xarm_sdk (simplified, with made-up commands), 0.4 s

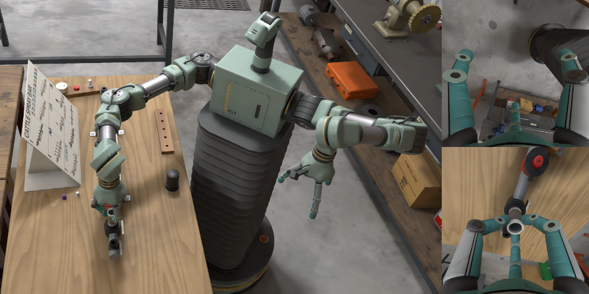R 627 -186 1011, 0 0 -100, -49 87 0, 22, tips 0 -19 146, 16 9 147, -17 10 146. L 380 327 1214, 0 0 -100, 0 -100 0, 142, tips 0 82 147, 71 -41 147, -71 -41 147. Base. Camera 1261 363 2154, -67 -25 -70, -46 88 13
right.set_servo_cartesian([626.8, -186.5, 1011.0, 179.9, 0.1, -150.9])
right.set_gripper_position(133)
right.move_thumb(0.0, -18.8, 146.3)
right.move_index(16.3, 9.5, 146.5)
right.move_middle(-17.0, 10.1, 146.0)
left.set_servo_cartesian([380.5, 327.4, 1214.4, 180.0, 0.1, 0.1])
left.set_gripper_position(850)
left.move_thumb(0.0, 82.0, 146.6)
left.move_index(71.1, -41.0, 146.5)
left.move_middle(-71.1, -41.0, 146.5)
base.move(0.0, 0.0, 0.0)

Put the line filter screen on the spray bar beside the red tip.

right.set_servo_cartesian([626.5, -186.3, 1010.7, 179.9, 0.0, -151.0])
right.set_gripper_position(172)
right.move_thumb(0.0, -23.0, 146.7)
right.move_index(19.6, 11.5, 146.9)
right.move_middle(-20.2, 12.0, 146.4)
left.set_servo_cartesian([380.7, 327.5, 1214.3, 180.0, 0.1, 0.1])
base.move(0.1, 0.0, 0.0)
